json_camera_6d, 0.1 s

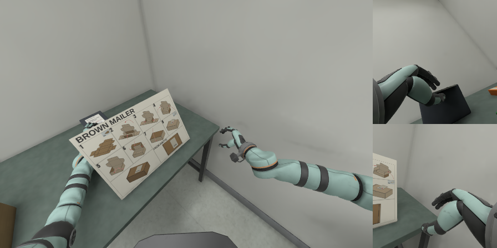R 156 63 585, -54 18 82, 21 -92 34, 47, tips 12 9 104, 18 69 106, 4 69 106. L -473 19 714, -4 -36 93, 39 85 35, 20, tips 13 -22 104, 18 -55 105, 4 -55 106. Base. Head -2 39. Camera 597, 0 -71 -71
{"right": {"position": [0.156, 0.063, 0.585], "rotation": [-0.814, -0.357, -0.459, 0.213, -0.917, 0.336], "gripper": 0.047, "thumb": [0.012, 0.009, 0.104], "index": [0.018, 0.069, 0.106], "middle": [0.004, 0.069, 0.106]}, "left": {"position": [-0.473, 0.019, 0.714], "rotation": [0.919, -0.378, -0.110, 0.392, 0.852, 0.346], "gripper": 0.020, "thumb": [0.013, -0.022, 0.104], "index": [0.018, -0.055, 0.105], "middle": [0.004, -0.055, 0.106]}, "base": [0.000, 0.000, 0.000], "head": [-0.042, 0.681]}

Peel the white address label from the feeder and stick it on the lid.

{"right": {"position": [0.135, 0.053, 0.564], "rotation": [-0.856, -0.263, -0.444, 0.087, -0.922, 0.377], "gripper": 0.048, "thumb": [0.012, 0.009, 0.105], "index": [0.018, 0.069, 0.106], "middle": [0.004, 0.069, 0.106]}, "left": {"position": [-0.474, 0.011, 0.722], "rotation": [0.919, -0.379, -0.110, 0.393, 0.853, 0.345], "gripper": 0.011, "thumb": [0.012, -0.026, 0.104], "index": [0.018, -0.049, 0.105], "middle": [0.004, -0.048, 0.106]}, "base": [0.000, 0.000, 0.000], "head": [-0.042, 0.681]}
